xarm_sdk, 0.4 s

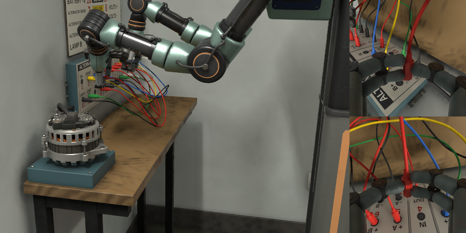R 573 -185 205, 15 2 -99, 10 99 4, 7, tips 0 -13 128, 12 11 130, -12 11 130. L 595 14 217, 17 -65 -74, -7 74 -67, 6, tips 0 13 128, 12 -11 130, -12 -11 130. Base. Camera 111 1234 501, 20 -93 -30, -98 -21 1
right.set_servo_cartesian([572.6, -184.5, 205.4, 177.8, 8.6, 173.8])
right.set_gripper_position(44)
right.move_thumb(0.0, -12.6, 128.4)
right.move_index(11.5, 11.0, 129.8)
right.move_middle(-11.5, 11.0, 130.0)
left.set_servo_cartesian([595.3, 13.7, 217.4, -137.7, 4.5, -170.1])
left.set_gripper_position(43)
left.move_thumb(0.0, 12.6, 128.4)
left.move_index(11.5, -11.1, 129.8)
left.move_middle(-11.5, -10.9, 130.4)
base.move(0.0, 0.0, 0.0)

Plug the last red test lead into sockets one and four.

right.set_servo_cartesian([634.5, -171.7, 194.5, 179.8, 7.5, 180.1])
right.set_gripper_position(0)
right.move_thumb(0.0, 1.7, 118.4)
right.move_index(11.5, -3.0, 120.9)
right.move_middle(-11.5, -2.8, 122.1)
left.set_servo_cartesian([636.0, -19.4, 195.0, -135.8, 5.9, -174.2])
left.set_gripper_position(0)
left.move_thumb(0.0, -1.7, 119.2)
left.move_index(11.5, 2.2, 122.2)
left.move_middle(-11.5, 2.9, 122.8)
base.move(-0.1, -0.1, 0.0)
